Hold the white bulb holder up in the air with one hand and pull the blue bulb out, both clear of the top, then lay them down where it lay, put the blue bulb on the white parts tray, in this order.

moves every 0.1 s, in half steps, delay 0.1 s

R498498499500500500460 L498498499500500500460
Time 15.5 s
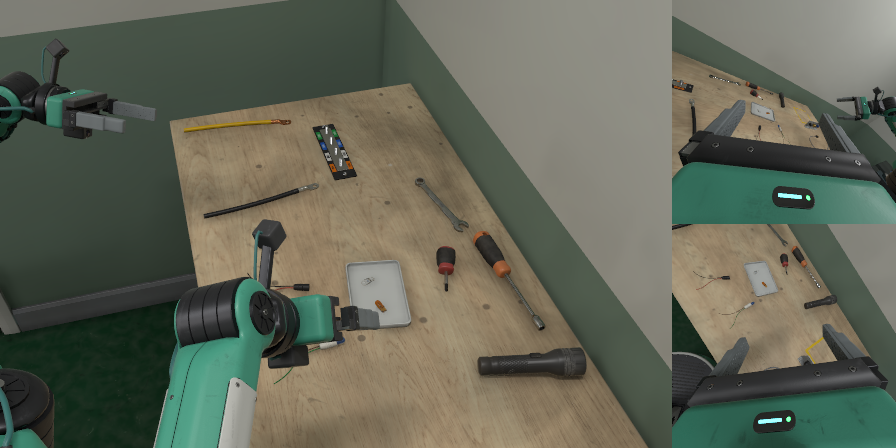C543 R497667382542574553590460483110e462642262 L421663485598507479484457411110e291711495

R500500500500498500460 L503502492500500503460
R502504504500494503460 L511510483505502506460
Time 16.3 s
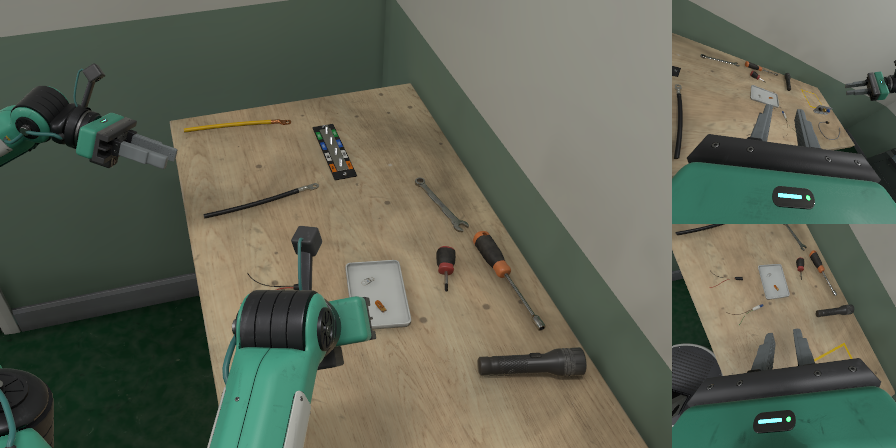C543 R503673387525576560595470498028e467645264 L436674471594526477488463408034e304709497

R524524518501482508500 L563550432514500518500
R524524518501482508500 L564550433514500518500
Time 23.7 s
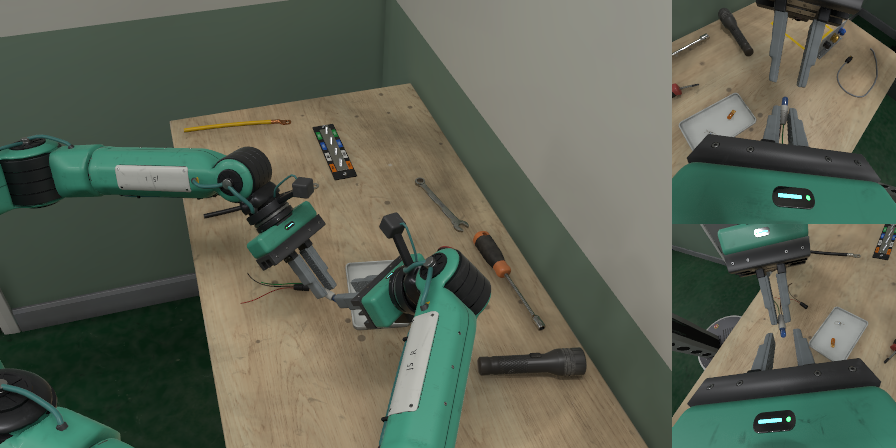C543 R503697421441564549564500576028e503667307 L496701427557567452436499423012e375681474

R498498499
R497500500
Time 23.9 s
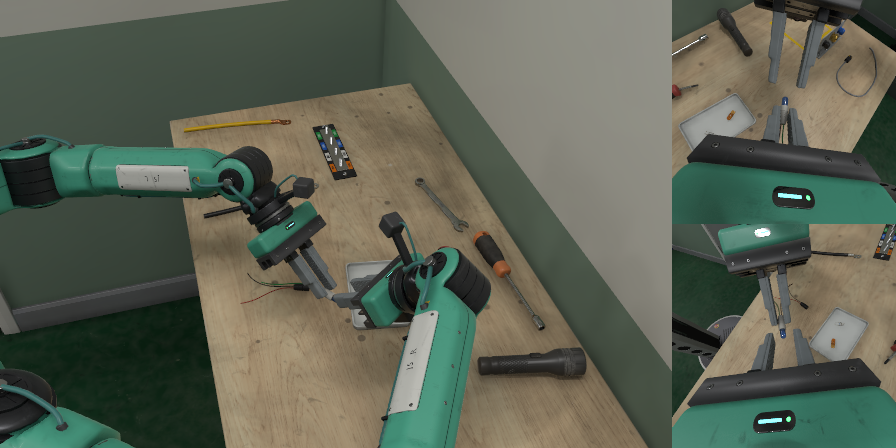C543 R503697421441564549564500577028e503667307 L496701427557567452435500424012e375681474

R489510504
R479518507500498500500
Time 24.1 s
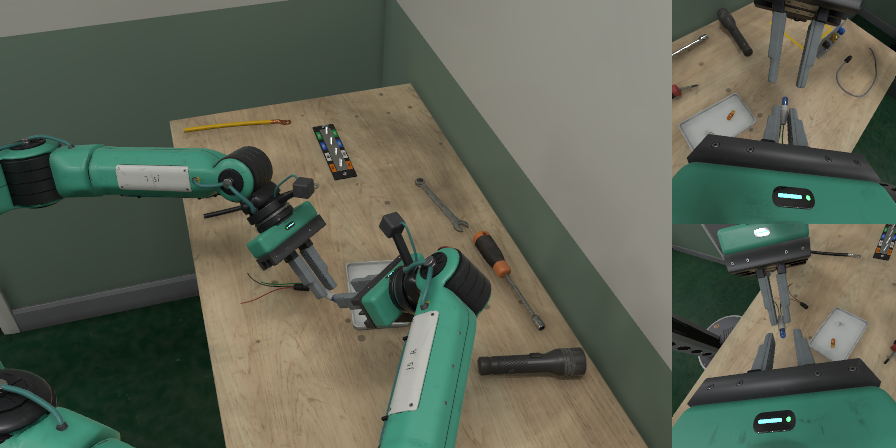C543 R503697421441564549564500577028e503667307 L496701427557567452435500424012e375681474

R478518508
R484512508
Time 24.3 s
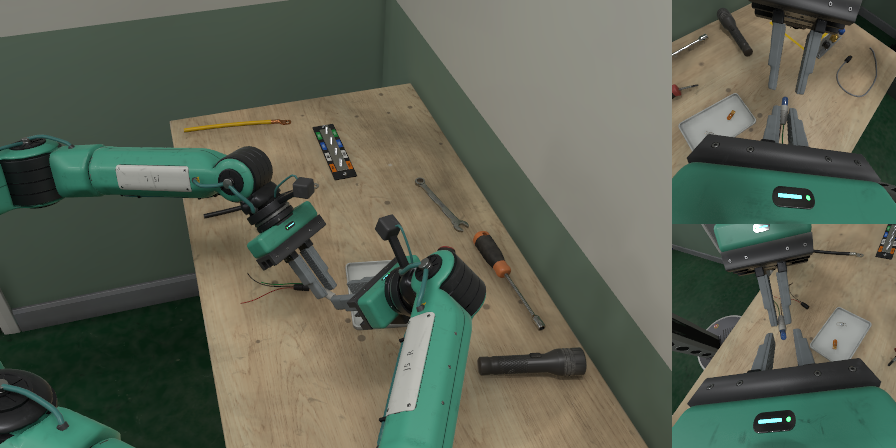C543 R502699422441564549564500577028e503668307 L496701427557567452436500424012e375681474

R488508506
R492504504
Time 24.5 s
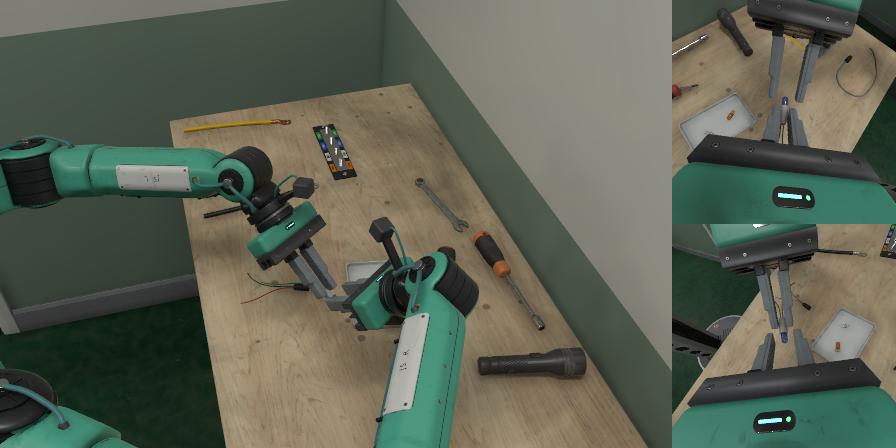C543 R499701423441564549564500577028e504668307 L496701427557567452436500424012e375681474

hold
hold
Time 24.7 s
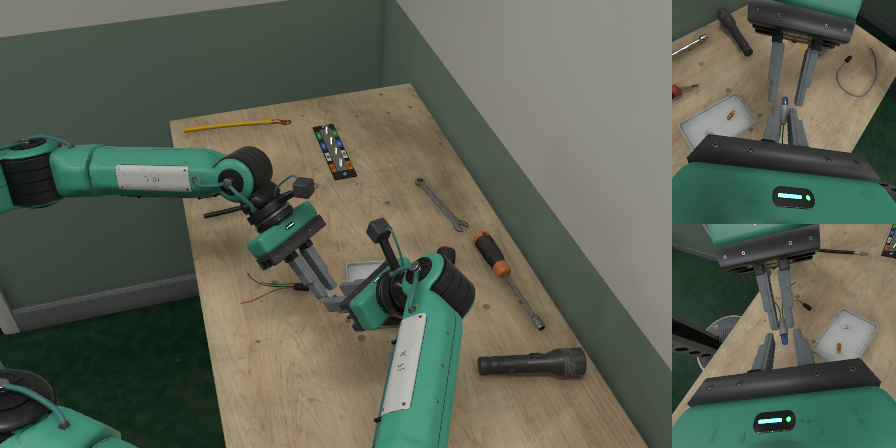C543 R499702424441564549564500577028e504668308 L496701427557567452436500424012e375681474

R497498498501498498472
hold
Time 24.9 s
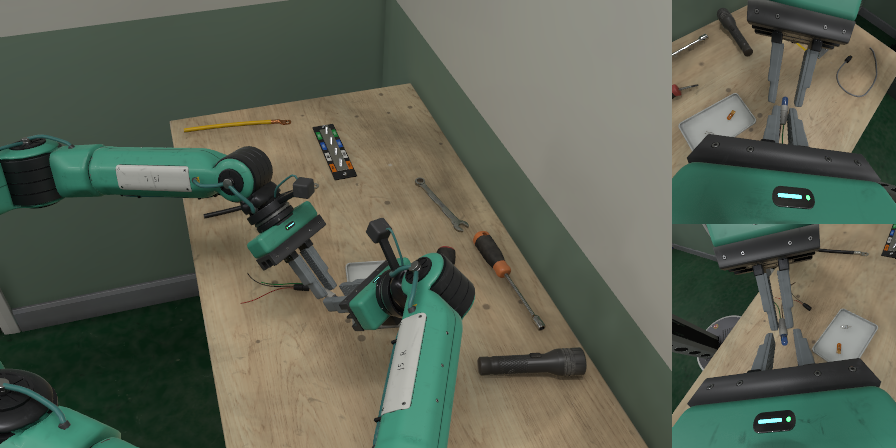C543 R499702424441564549564500577028e504668308 L496701427557567452436500424012e375681474

R497496500500500500500
hold
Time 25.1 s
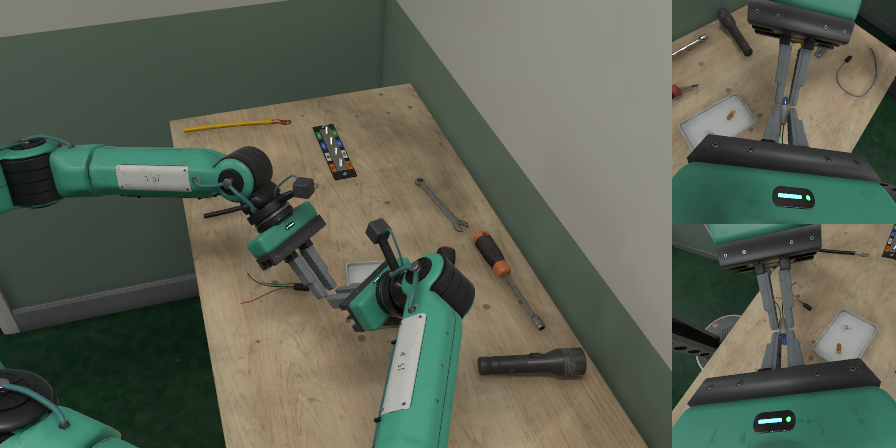C543 R499702423441564548563500578009e504668308 L496701427557567452435500424012e375681474

hold
hold
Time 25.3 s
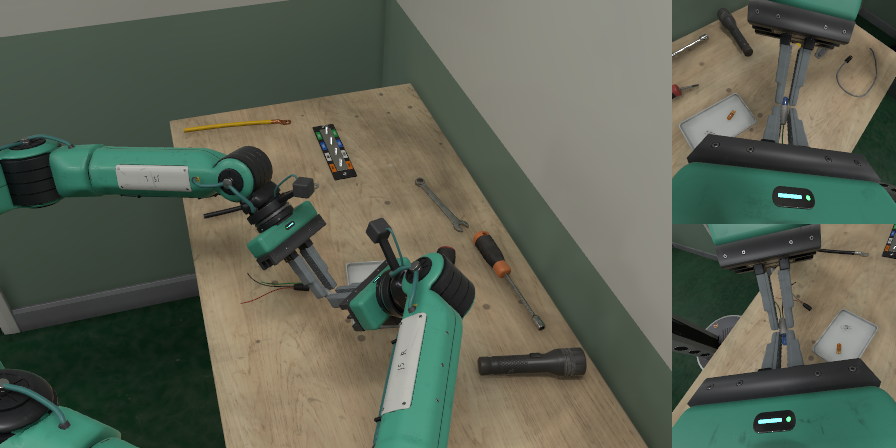C543 R499702424441564548563500578009e504668308 L496701427557567452436500423012e375681474

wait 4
R500496497
R502496494
R507496491
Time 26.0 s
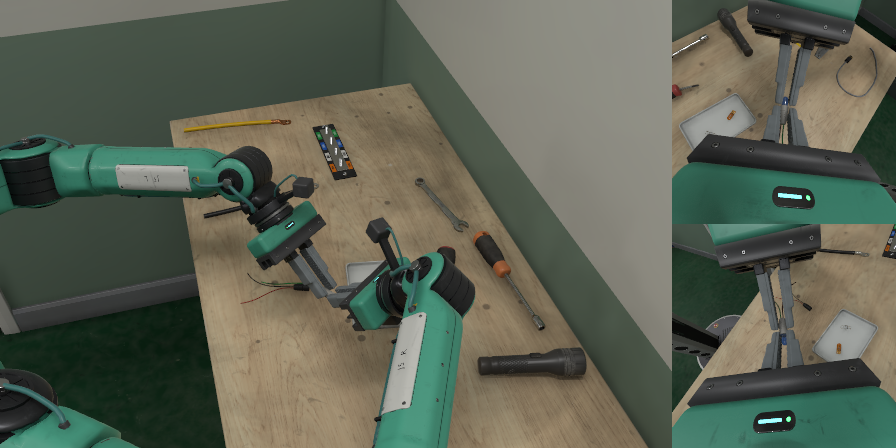C543 R499702423440564548563500578009e504668308 L496701427557567452436500423012e375681474

R511496489
R517496485
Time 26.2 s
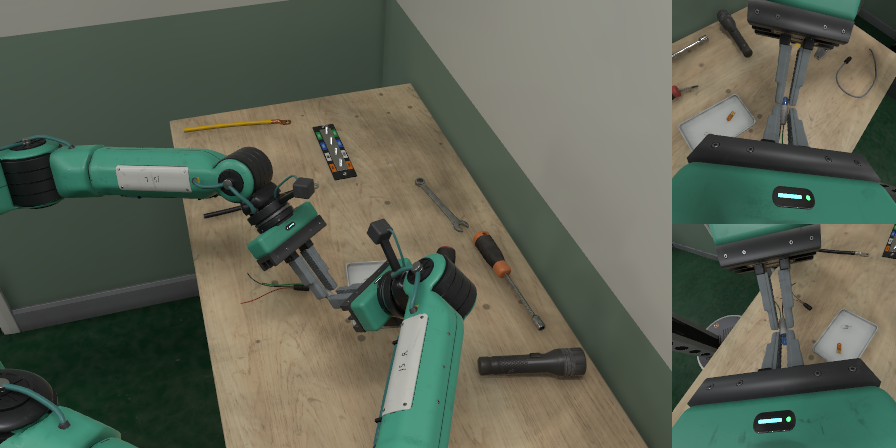C543 R499702423440564548563500578009e504668308 L497701426557566452436500424012e376681474

R522496482
R519496482
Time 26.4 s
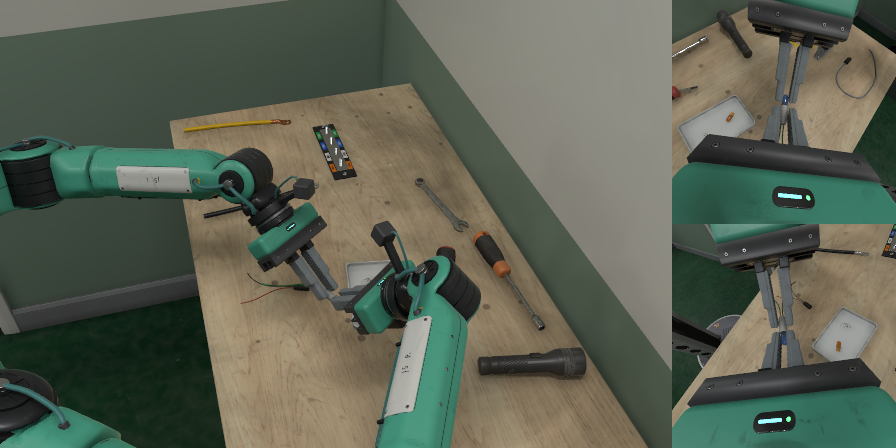C543 R501702422440564548563500578009e503668307 L497701426557566452436500424012e376681474

R515498484
R513498487
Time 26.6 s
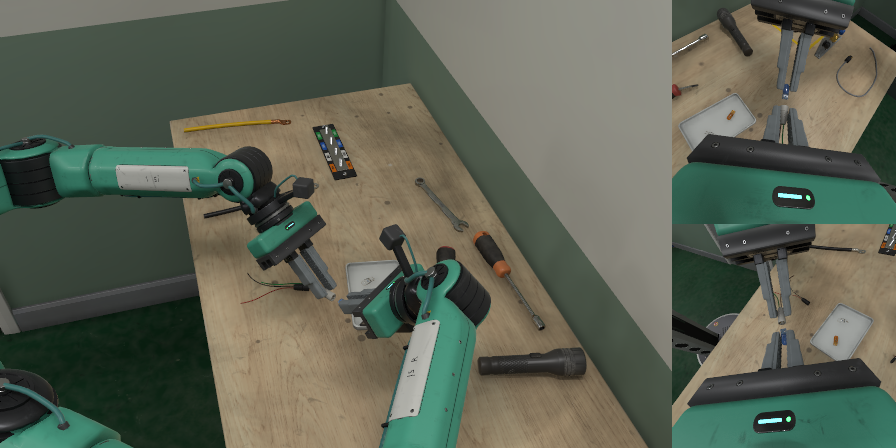C543 R503701420441564549563500577009e503667306 L496701427557567452436500424012e375681474

R509498489
hold
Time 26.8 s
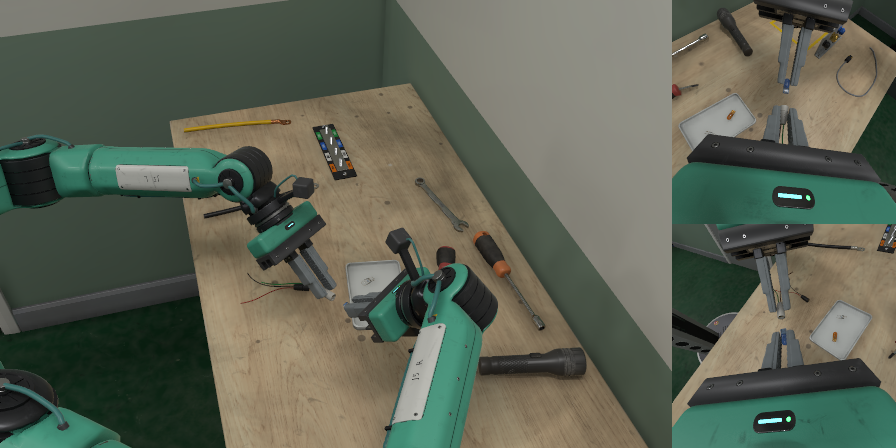C543 R505702418441564549563500577009e503667305 L496701427557567452436500424012e375681474

R498496499
hold
